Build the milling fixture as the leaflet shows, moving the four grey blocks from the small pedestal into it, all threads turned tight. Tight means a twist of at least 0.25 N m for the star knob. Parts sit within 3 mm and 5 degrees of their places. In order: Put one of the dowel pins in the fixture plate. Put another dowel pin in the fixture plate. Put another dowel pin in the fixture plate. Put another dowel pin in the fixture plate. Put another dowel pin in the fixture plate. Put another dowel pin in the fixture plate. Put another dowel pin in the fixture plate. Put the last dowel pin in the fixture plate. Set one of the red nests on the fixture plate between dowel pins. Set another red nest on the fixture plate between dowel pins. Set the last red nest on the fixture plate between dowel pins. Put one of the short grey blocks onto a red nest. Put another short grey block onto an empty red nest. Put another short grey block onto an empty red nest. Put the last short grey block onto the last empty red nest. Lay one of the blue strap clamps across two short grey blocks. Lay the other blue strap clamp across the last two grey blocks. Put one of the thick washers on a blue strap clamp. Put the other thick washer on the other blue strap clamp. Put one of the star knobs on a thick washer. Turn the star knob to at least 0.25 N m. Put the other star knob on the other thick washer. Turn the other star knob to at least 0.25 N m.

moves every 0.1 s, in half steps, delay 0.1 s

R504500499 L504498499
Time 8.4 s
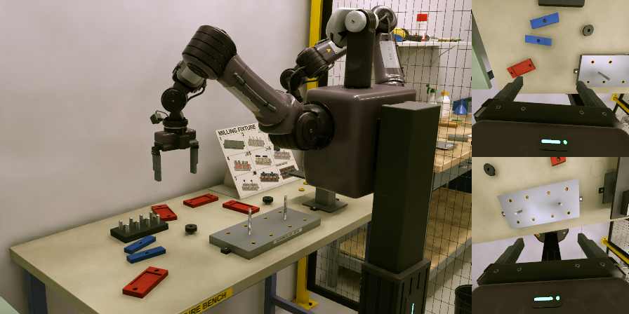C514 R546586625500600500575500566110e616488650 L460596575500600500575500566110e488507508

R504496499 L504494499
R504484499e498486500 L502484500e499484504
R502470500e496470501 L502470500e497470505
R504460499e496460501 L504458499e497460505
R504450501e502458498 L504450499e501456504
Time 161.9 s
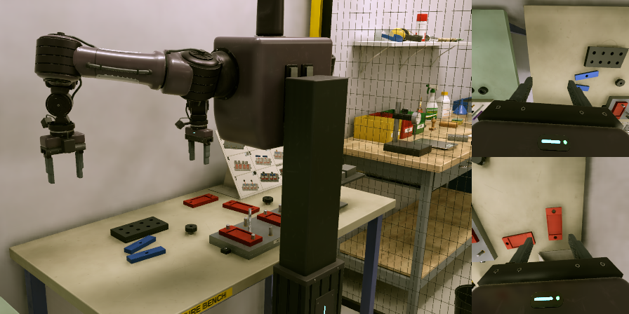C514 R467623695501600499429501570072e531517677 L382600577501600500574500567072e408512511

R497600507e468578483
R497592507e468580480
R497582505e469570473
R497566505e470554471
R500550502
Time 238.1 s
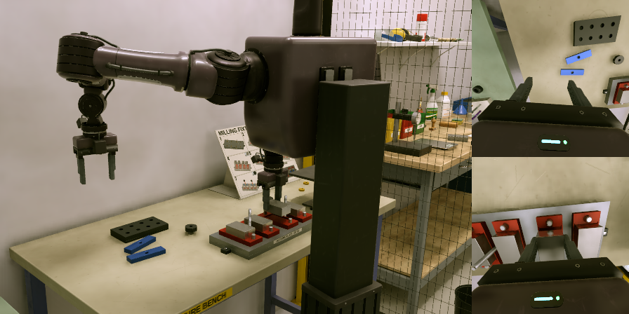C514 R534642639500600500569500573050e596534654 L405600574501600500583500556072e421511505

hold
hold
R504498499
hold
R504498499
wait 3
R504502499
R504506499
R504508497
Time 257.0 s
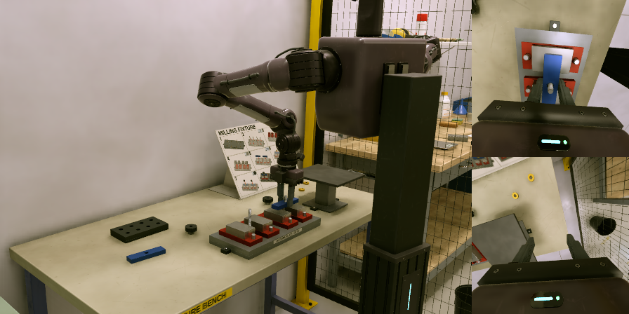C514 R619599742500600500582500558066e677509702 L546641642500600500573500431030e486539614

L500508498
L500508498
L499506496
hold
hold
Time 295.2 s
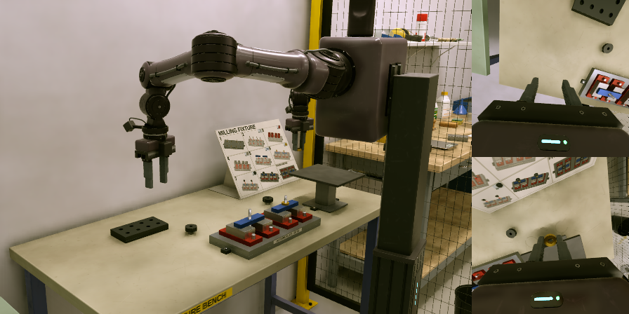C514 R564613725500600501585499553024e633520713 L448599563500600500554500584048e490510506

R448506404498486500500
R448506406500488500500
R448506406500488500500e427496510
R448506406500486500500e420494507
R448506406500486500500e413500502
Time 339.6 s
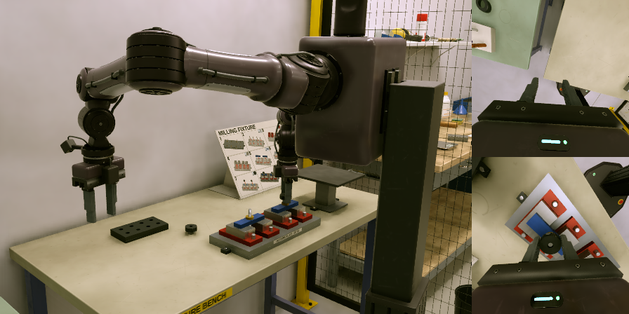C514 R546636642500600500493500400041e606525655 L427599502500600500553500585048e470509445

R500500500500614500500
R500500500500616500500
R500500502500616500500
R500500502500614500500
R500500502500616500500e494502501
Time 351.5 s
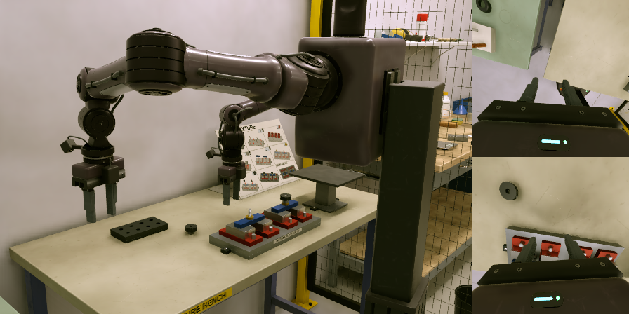C514 R491638631500600500545500589058e559538647 L427599502500600500553500585048e470509445

R405528481502494502500
R411530482
R417530483500496502500
R432532486
R451528491500498500500
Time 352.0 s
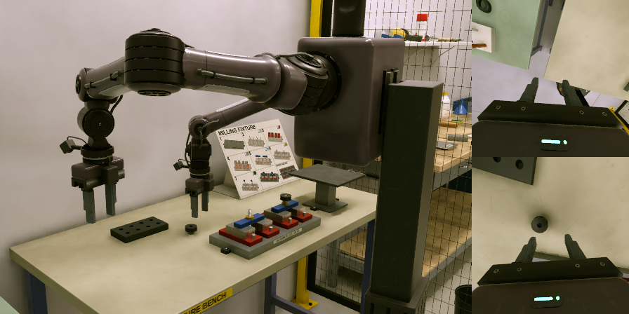C514 R468647626501600500542500591058e536544627 L427599502500600500553500585048e470509445

R475518497
R492508499
R502504502
R506502501
hold
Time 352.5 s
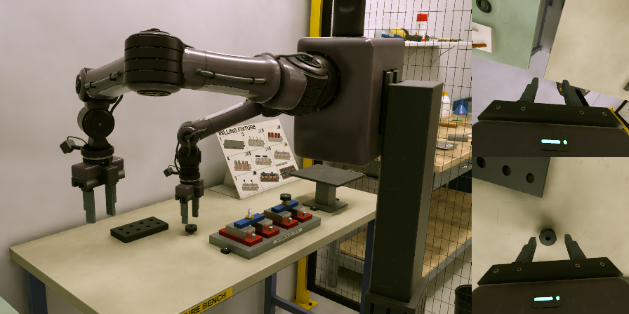C514 R465650626501600500542500591058e531546619 L427599502500600500553500585048e470509445

R506498499
hold
hold
hold
hold
R508496501
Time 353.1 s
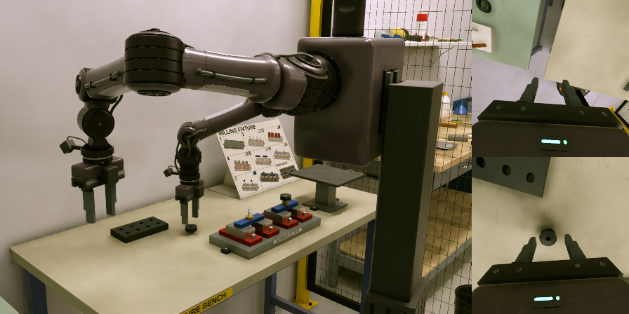C514 R465650626500600500542500591058e531546619 L427599502500600500553500585048e470509445

R511496502
hold
hold
hold
R508502490500496502500
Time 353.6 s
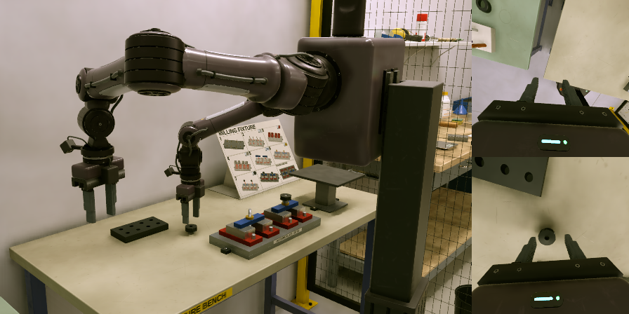C514 R466649626500600500542500591058e532546620 L427599502500600500553500585048e470509445

R509508484500494502500
R508516488
R505522495
R506530499
R506534501
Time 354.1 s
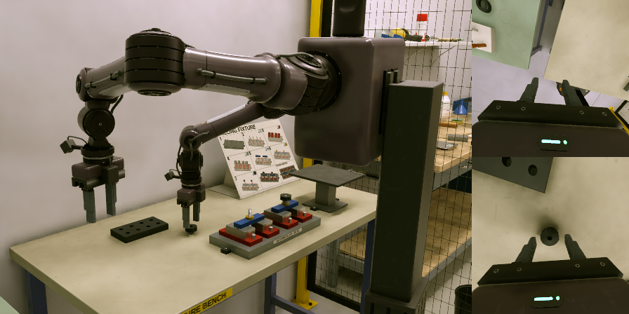C514 R466655624500600500539500592058e531549617 L427599502500600500553500585048e470509445

R504526499
R506514499
hold
hold
hold
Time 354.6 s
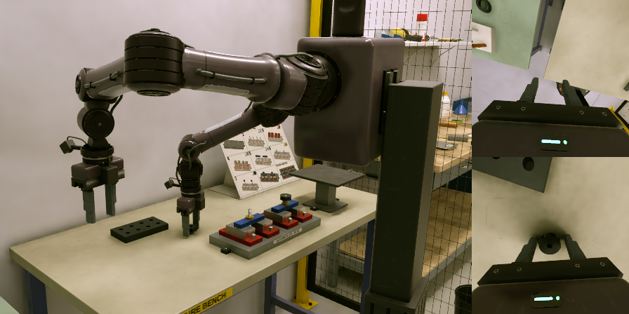C514 R466660624500600500539500592058e530552611 L427599502500600500553500585048e470509445

hold
hold
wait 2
R507496497500498500460
R510496498500498500460
R510496498500500500460
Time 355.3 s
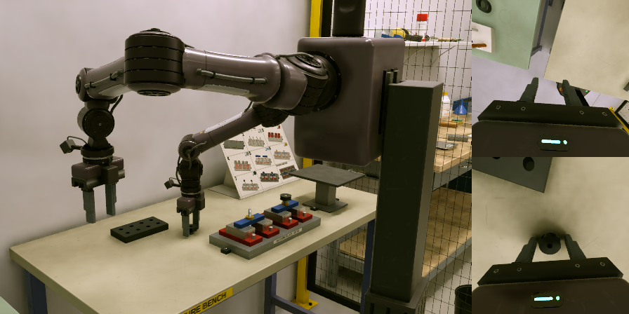C514 R466659624500600500539500592058e530552611 L427599502500600500553500585048e470509445

R508496501
hold
R508498499500500502460
R508498499500500502490
R508498499500500500490
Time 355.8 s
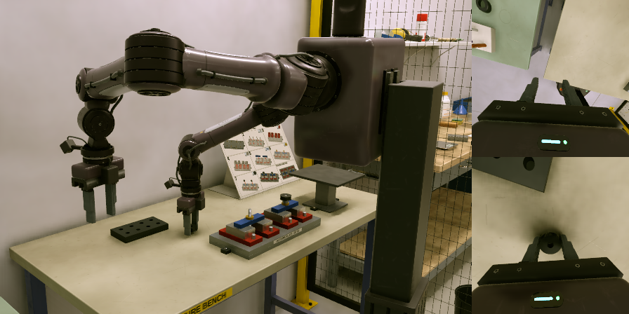C514 R466659624499600500539500592040e530552613 L427599502500600500553500585048e470509445

R508498499500500500490
hold
hold
hold
hold
hold
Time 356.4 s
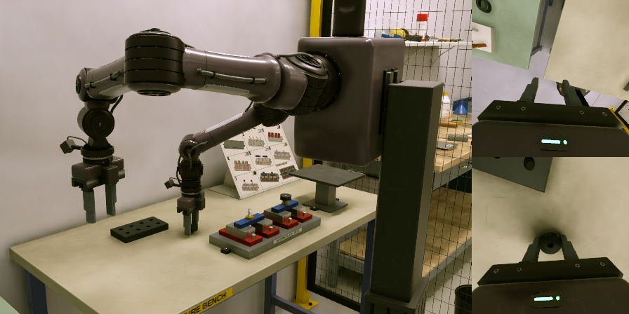C514 R466659624499600500539500592040e530552612 L427599502500600500553500585048e470509445

R508480499
R508460499
R506438501
R508422501e508454545
R506404501
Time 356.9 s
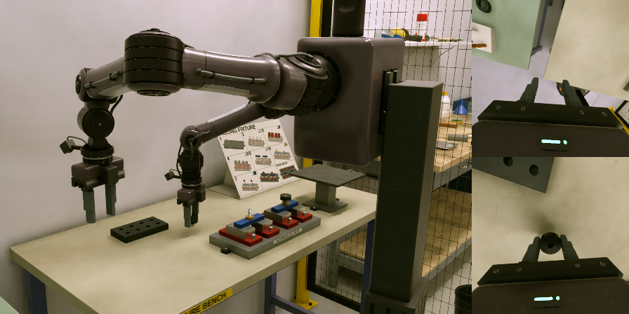C514 R466645624499600501539500592040e534544624 L427599502500600500553500585048e470509445

R506396499
R506394499500498498500
R508402499500488498500e501432518
R517432495500454500500e503426518
R527464493500420500500e507444515
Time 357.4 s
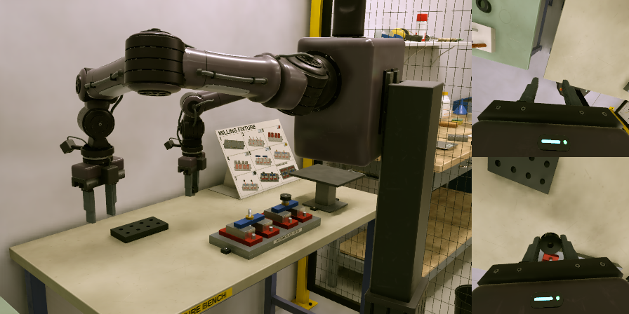C514 R469622623499600501515499599040e538527634 L427599502500600500553500585048e470510445

R533482492500406498500e508464511
R535488491500402498500e508472511
R535492489500402500500e510470512
R533494490500402500500e510478508
R533496490500402500500e512484510
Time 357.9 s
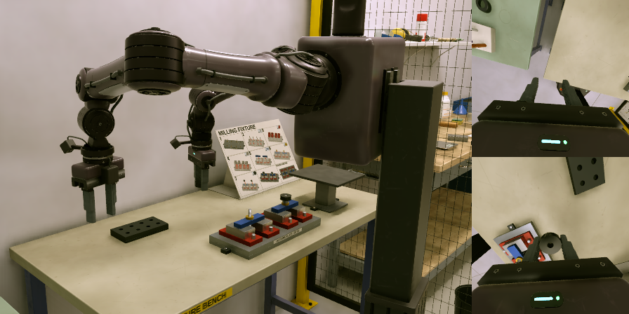C514 R476619621499600500437500577040e542518638 L427599502500600500553500585048e470509445

R533498492500402500500e509482506
R533498492500402500500e504476501
R533500490500402500500
R533502490500402500500
R533502492500400500500
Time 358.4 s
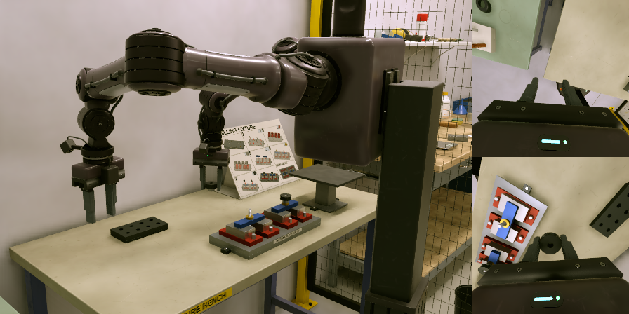C514 R485620618500600500401500485040e545511640 L427599502500600500553500585048e470509445

R533502492500400500500
R533502490500402500500e507488503
R533502490500402500500e509496506
R535504491500402500500e514504512
R535502491500400500500e514504512
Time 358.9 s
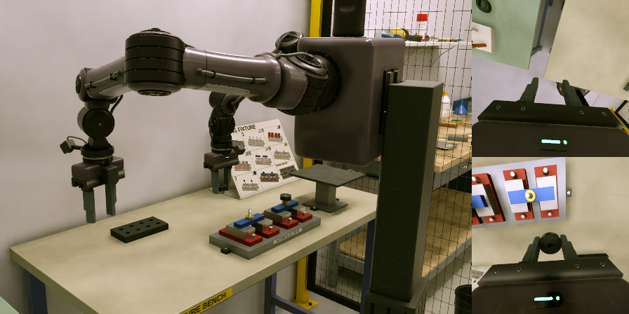C514 R494621615500600500454500411040e549508642 L427599502500600500553500585048e470509445

R533502490500400500500e514506512
R533504490500402500500e509504506
R533506490500402500500e512504508
R533504492500400500500e512502508
R533504492500400500500e514510512
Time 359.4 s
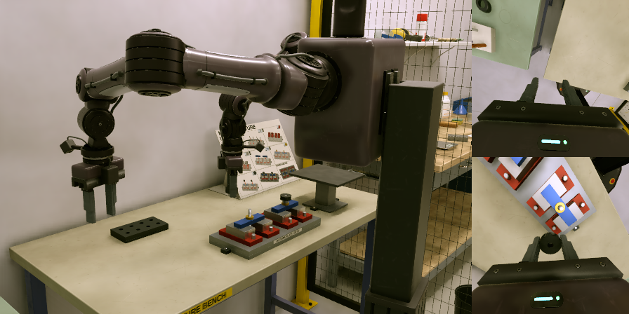C514 R501622613500600500537500407040e553509645 L427599502500600500553500585048e470510445

R533506490498402500500e517516513
R535510489498402500500e521528516
R533510492500402500500e516526511
R533510492500402500500e514520510
R529510491500410500500e507510505
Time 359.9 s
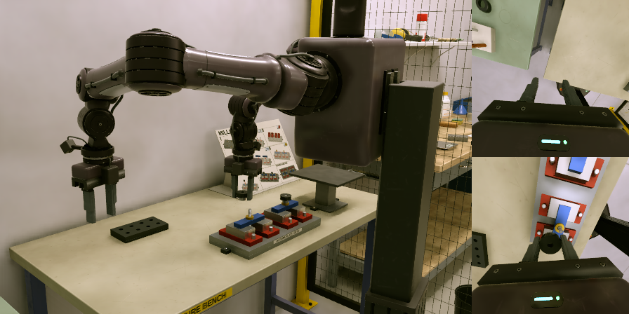C514 R510625610500600499599500483040e558514649 L427599502500600500553500585048e470510445

R527510491500420500500
R523508494500434500500
R518504497500450500500
R512504498500468500500
R508502499500480500500
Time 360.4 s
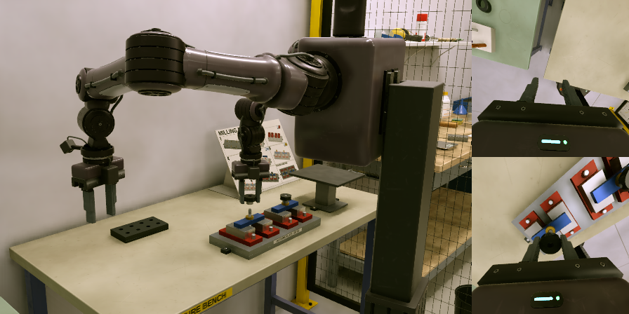C514 R514627608500600500596500530040e559513649 L427599502500600500553500585048e470510445

hold
R504500501
hold
hold
R502498500500498502500
hold
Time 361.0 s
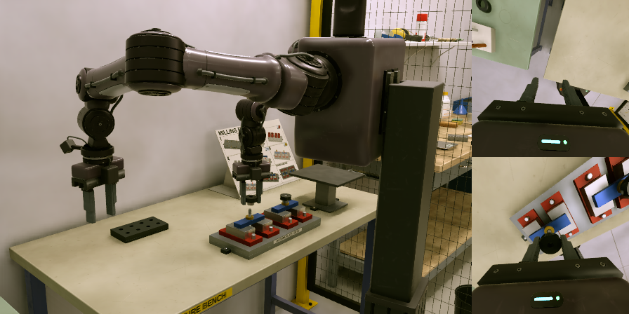C514 R515627608500600500594500534040e559513649 L427599502500600500553500585048e470510445

R502500500500500500500
R502506500
R500510500
R500510502500500502500
R502510500
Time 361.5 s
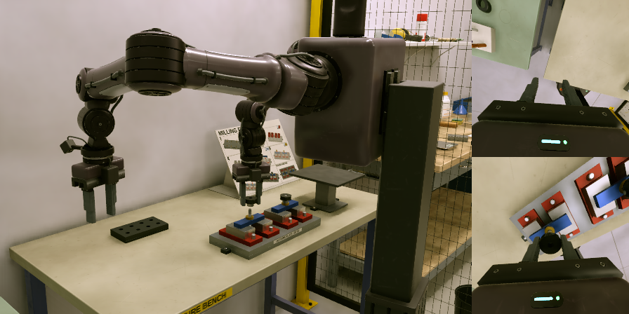C514 R514629608500600500594500534040e558514648 L427599502500600500553500585048e470510445

R502510500
R502510502
R502510502
R504510499
R504510499
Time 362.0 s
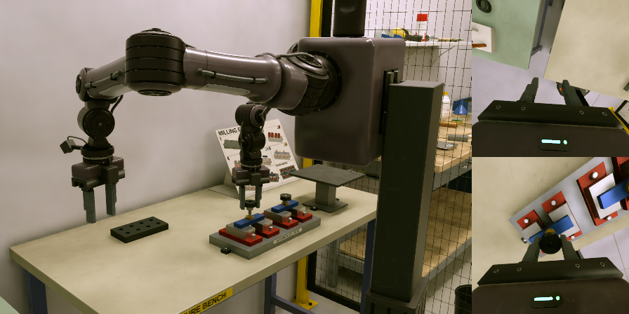C514 R514632608500600500594500534040e557516648 L427599502500600500553500585048e470510445

R504510501
R502510502
R502510502
R502510502
R504508499
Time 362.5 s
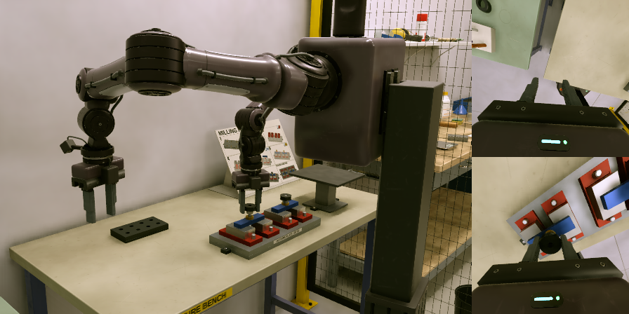C514 R514635608500600500594500534040e556518648 L427599502500600500553500585048e470510445

R502504500
hold
hold
R502502500500508500500
R502502502498548500500
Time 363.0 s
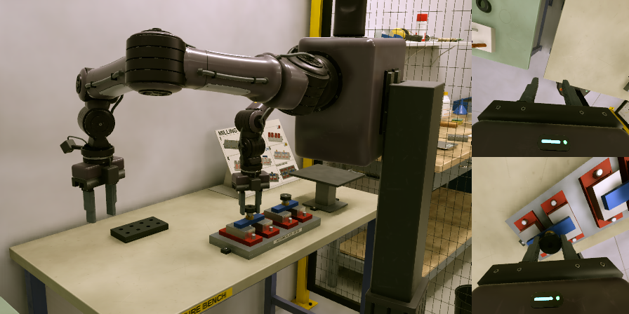C514 R514636608500600500595500532040e556519648 L427599502500600500553500585048e470510445

R502502502498592500500
R502502502500612500500
R502502502500616500500e514524508
R502502502500616500500
R502502502500616500500
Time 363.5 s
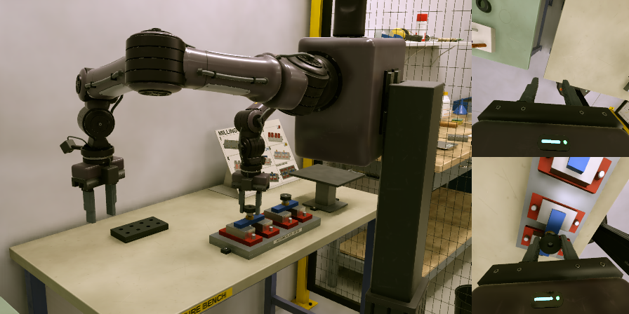C514 R514636608500600500586500448040e560525650 L427599502500600500553500585048e470509445

R502502502498618500500
R502502502500616500500e511526502
R502502502500616500500
R502502502498616500500
R502502502498618500500e508522499
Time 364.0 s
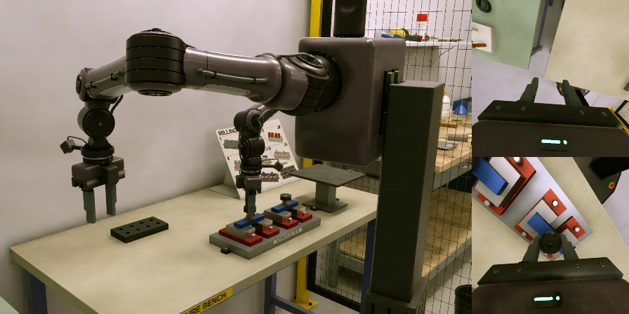C514 R514636608500600500483500402040e564532651 L427599502500600500553500585048e470510445

R502502502498618500500
R502502502498616500500
R502502502498616500500
R502502502498616500500e506518497
R502502502498616500500
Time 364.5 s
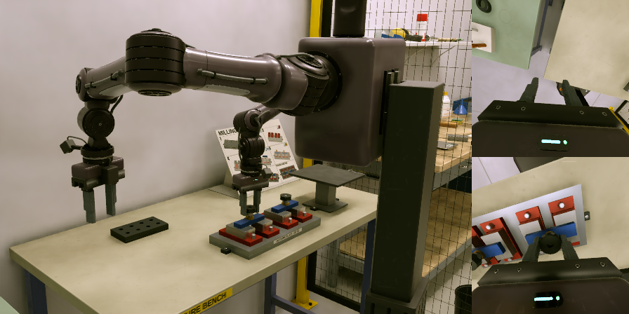C514 R514636608500600500408500460040e567537651 L427599502500600500553500585048e470510445

R502502502500616500500
R502502502500618500500
R502502502500618500500
R502502502500616500500e506516497
R502502502500616500500
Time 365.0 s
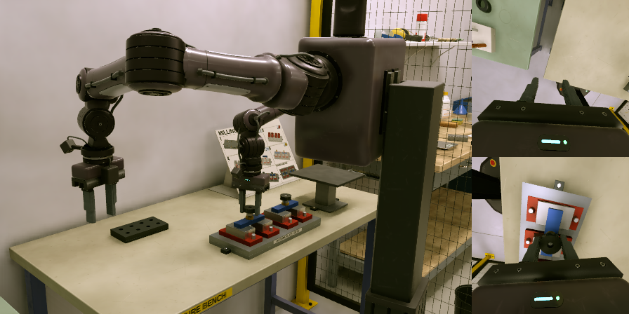C514 R514636608500600500429500571040e570542650 L427599502500600500553500585048e470509445

R502502502500616500500e496500499
R502502502500616500500
R502502502500610500500e502508498
R502502502500568500500
R502502502500524500500
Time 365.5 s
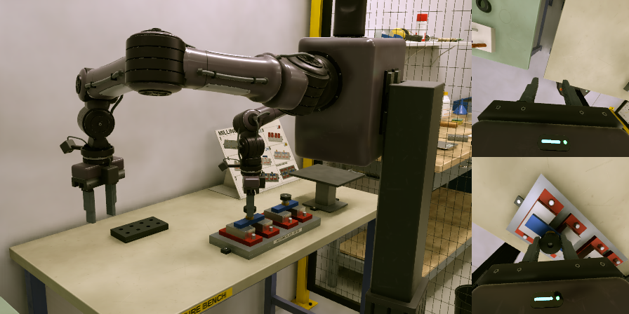C514 R514636608500600500513500599040e570544650 L427599502500600500553500585048e470509445

hold
hold
R502498502
hold
hold
hold
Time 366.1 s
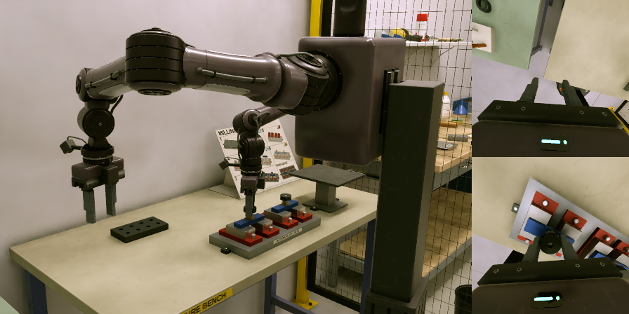C514 R514636608500600500517500599040e570544650 L427599502500600500553500585048e470509445

R502500500500500500512
hold
hold
hold
hold
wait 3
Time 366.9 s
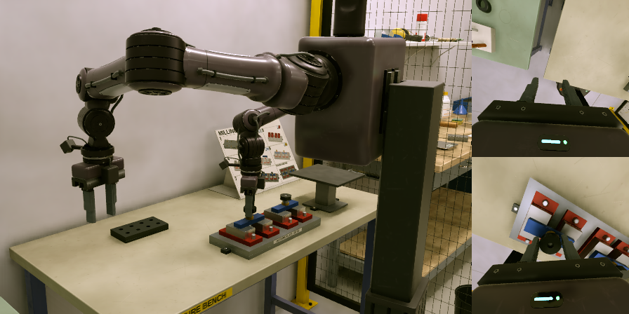C514 R514636608500600500517500599052e570544650 L427599502500600500553500585048e470509445

R504498501500496500500
R504500501500462502500e491478504
R502502502500416502500
R502500502500392500500e482474501
R504500499500386500500
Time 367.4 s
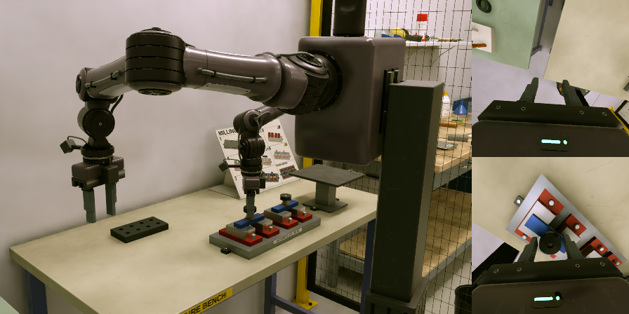C514 R514636608500600500476500597052e568539651 L427599502500600500553500585048e470509445

R502498500500384500500
R502498500500386500500
R502498502500386500500e486476501
R504500499500386502500
R502500500500386502500
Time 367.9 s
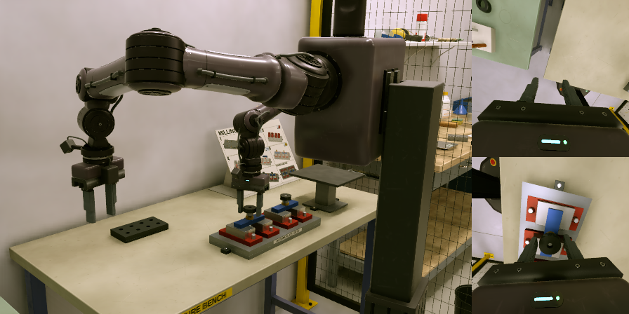C514 R514636608500600500403500523052e565534651 L427599502500600500553500585048e470509445

R502498502500386500500
R502498502500386500500
R502500500500386500500
R502500500500384502500
R502498502500386502500
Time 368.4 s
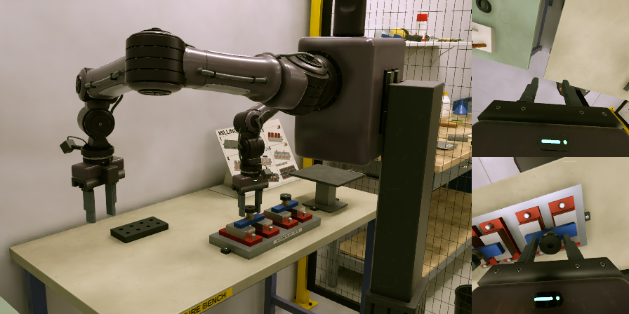C514 R514636608500600500434500425052e562529650 L427599502500600500553500585048e470509445

R504498501500386500500e480474493
R504498499500386500500
R502498500500384502500
R504500499500384500500
R502500500500386500500e496498499
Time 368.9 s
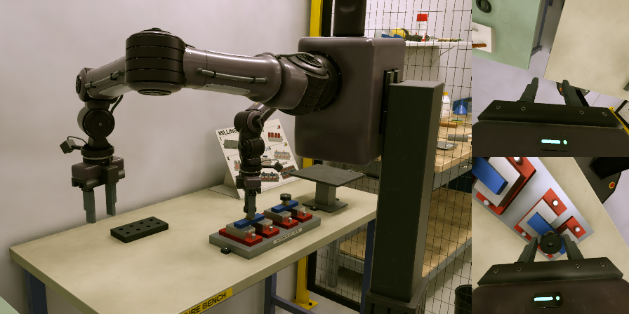C514 R514636608500600500547500412052e558523649 L427599502500600500553500585048e470509445

R502498502500386500500
R505498503500386500500e502504502 Le495500507
R502498502500386502500
R502500502500386500500
R502500500500388500500
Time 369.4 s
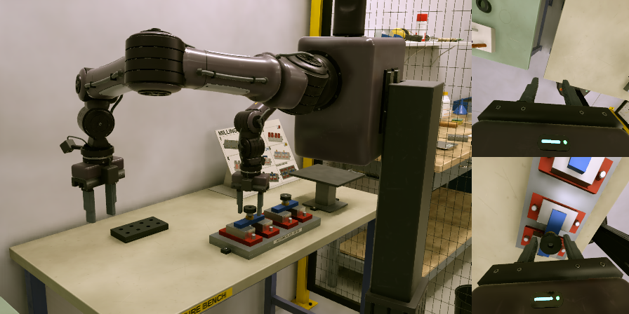C514 R514636608500600500600500500052e557521649 L427599502500600500553500585048e470510445

R502500500500424500500
R504498499500470500500
R504498501
hold
hold
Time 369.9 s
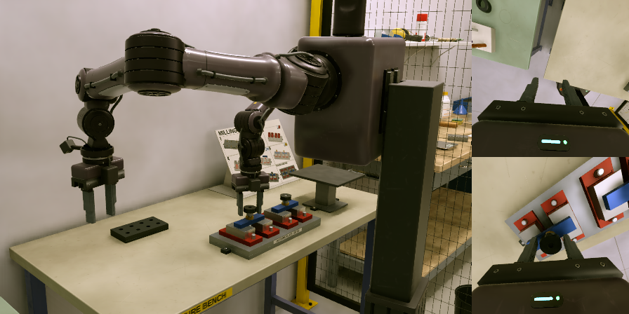C514 R514636608500600500594500534052e556519648 L427599502500600500553500585048e470510445

hold
R502500500
R498502502
R498502502
hold
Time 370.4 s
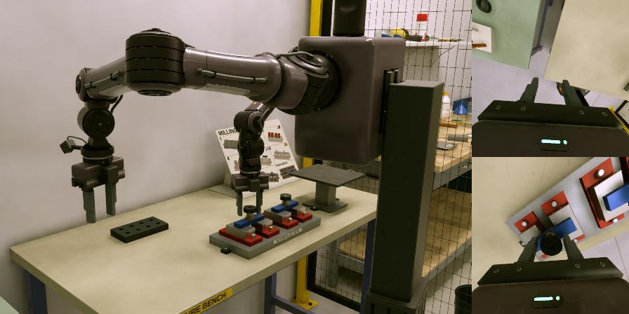C514 R513637609500600500594500534052e556519648 L427599502500600500553500585048e470510445

hold
R504498499500500500460
R504498499500500500460
R502500500500500502460
R502500502
R504500501500500500460
R498498500498500500490
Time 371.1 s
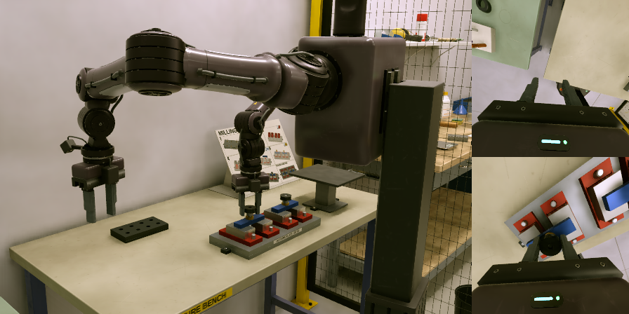C514 R514637609500600500594500534040e556519648 L427599502500600500553500585048e470510445

R498498500498504500490
R500496500500540502490
R504494497500584502500
R504494497500608502500
R504494497498614502500
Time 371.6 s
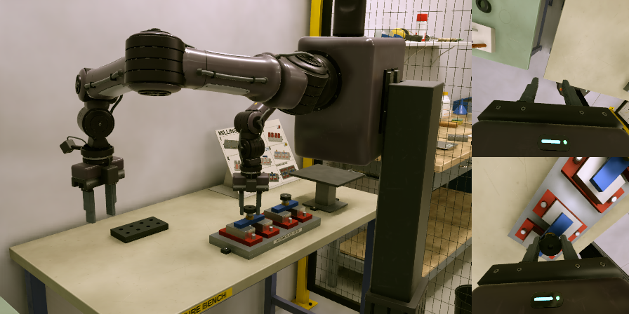C514 R514637609500600500596500471040e559523649 L427599502500600500553500585048e470510445

R502494498498616502500
R502494498500616500500
R500494498500616500500
R500494498500614502500e511516504
R500494500500614502500
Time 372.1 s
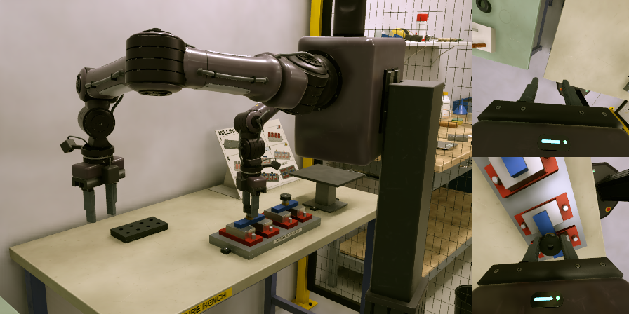C514 R515637608500600500529500404040e563530650 L427599502500600500553500585048e470510445

R500494500500616500500
R498494500500616502500
R498494502500614502500
R498494502500614500500e508514501
R500494502500616502500
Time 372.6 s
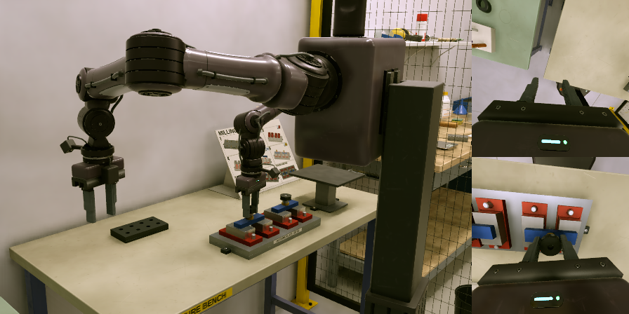C514 R514637608500600500429500430040e566537651 L427599502500600500553500585048e470510445

R501494504500616502500
R501494504500616500500e508514501
R501494504500616500500
R503494504500614500500
R503494504500614500500
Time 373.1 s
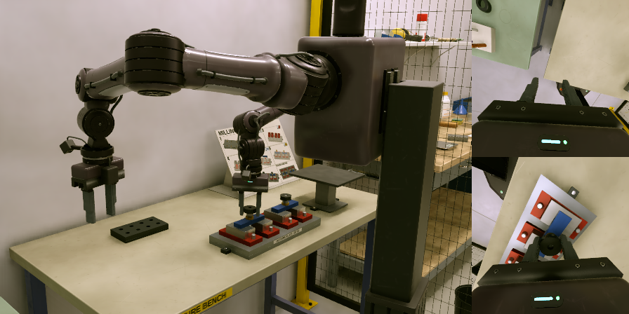C514 R514637608500600500405500531040e569542650 L427599502500600500553500585048e470510445

R503494504500616500500e506512499
R505494503500616500500e502504500
R505494503500614500500e500496502
R505494503500614500500
R507494503500612500500e498494502
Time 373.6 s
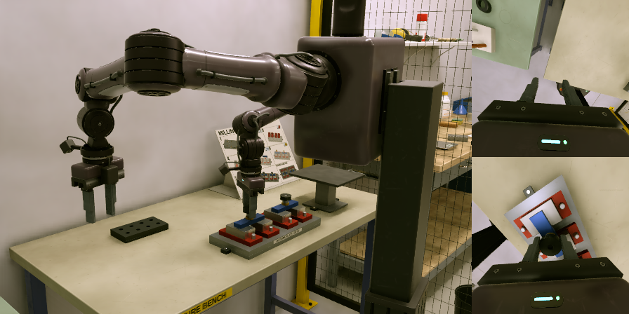C514 R514637608500600500495500600040e570544650 L427599502500600500553500585048e470510445

R506494501498576500500e494484503
R506494501500530500500
hold
hold
R504498499500500500500
hold
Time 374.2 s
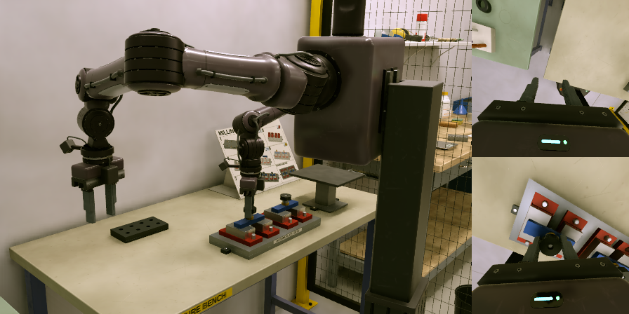C514 R514637608500600500519500598040e569543650 L427599502500600500553500585048e470509445

hold
hold
R504498499500500500512
hold
hold
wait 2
